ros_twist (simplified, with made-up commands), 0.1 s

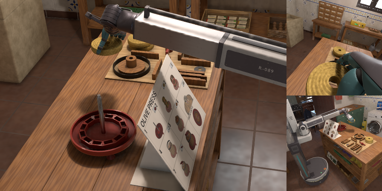R 899 -115 255, 40 3 -92, 6 -100 0, 93, tips 14 -20 118, 21 112 114, 4 113 118, -13 111 116, -28 103 97. Base. Camera 62 1250 1137, 37 -73 -58, -91 -42 -5

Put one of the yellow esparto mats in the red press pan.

twist: {linear: {x: 0.000, y: 0.000, z: 0.000}, angular: {x: 0.00, y: 0.00, z: 0.00}}
gripper: {position: 0.093}
thumb: {thumb_x: 0.000, thumb_y: 0.000, thumb_z: 0.000}
index: {index_x: 0.000, index_y: 0.000, index_z: 0.000}
middle: {middle_x: 0.000, middle_y: 0.000, middle_z: 0.000}
ring: {ring_x: 0.000, ring_y: 0.000, ring_z: 0.000}
little: {little_x: 0.000, little_y: 0.000, little_z: 0.000}
cmd_vel: {linear: {x: -0.047, y: 0.263}, angular: {z: -0.19}}
